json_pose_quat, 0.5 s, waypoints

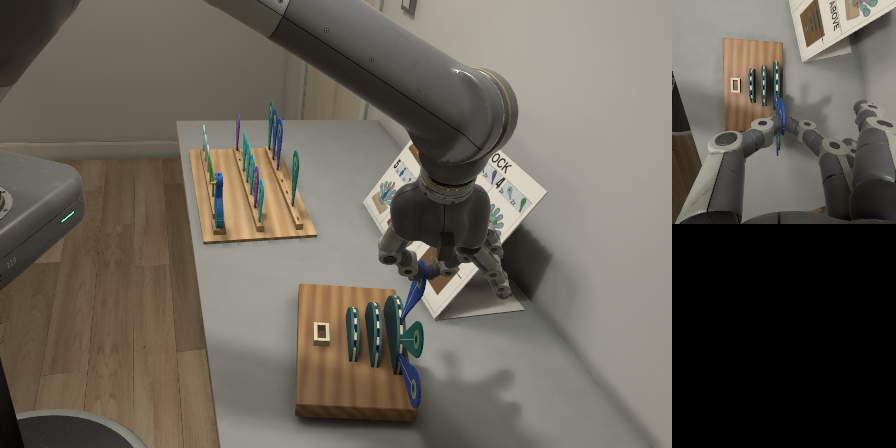R 704 82 247, 2 39 -92, 97 21 11, 0, tips 0 -13 175, 30 99 175, 0 8 178, -30 99 175. Base. Camera 672 -567 694, -12 84 -53, 97 21 11
{"arm": {"position": [0.704, 0.082, 0.247], "rotation": [0.115, -0.609, -0.768, -0.162], "gripper": 0.000, "thumb": [0.000, -0.013, 0.175], "index": [0.030, 0.099, 0.175], "middle": [0.000, 0.008, 0.178], "ring": [-0.030, 0.099, 0.175]}, "base": [0.000, 0.000, 0.000]}

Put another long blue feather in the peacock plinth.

{"arm": {"position": [0.702, 0.087, 0.236], "rotation": [0.117, -0.608, -0.768, -0.166], "thumb": [0.000, -0.004, 0.172], "middle": [0.000, -0.005, 0.171]}}
